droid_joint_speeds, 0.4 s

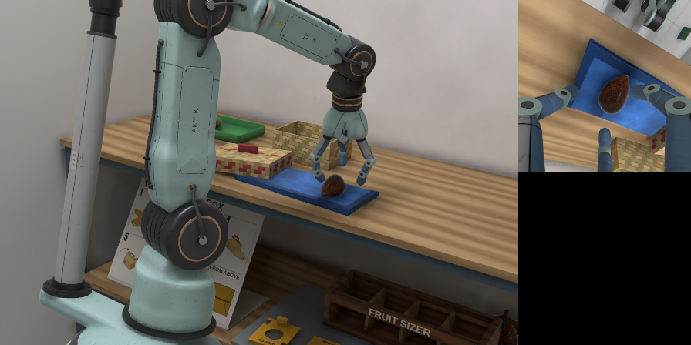R joints 23 -13 115 14 60 -115, 366 -97 67, 16 7 -98, 5 100 8, 77, tips 0 -46 146, 40 23 146, -41 24 146. Torso joints 57. Base. Camera -813 -689 536, 78 53 -34, 57 -82 4

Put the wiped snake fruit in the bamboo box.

[0.59, 0.21, -0.04, 0.87, 0.46, -0.92, 0.46, 0.000, 0.000, 0.000, 0.000, 0.000, 0.000, 0.000, 0.000, 0.000, 0.000, 0.000, 0.000, 0.000]
